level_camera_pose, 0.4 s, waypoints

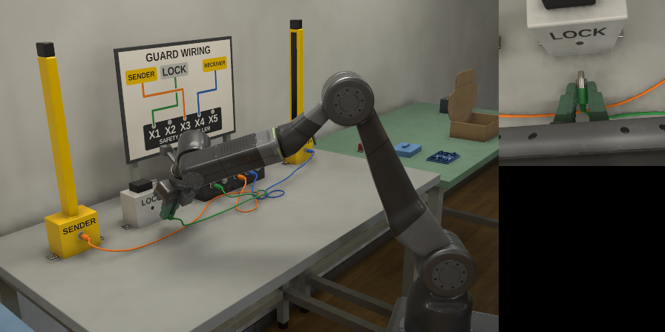R -227 520 1224, -40 84 37, 67 0 74, 14. Base. Camera 569, -1 31 95, 100 3 0
R443630556460584537567500574014 B500500500

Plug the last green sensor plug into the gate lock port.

R443629557460584537568500574000
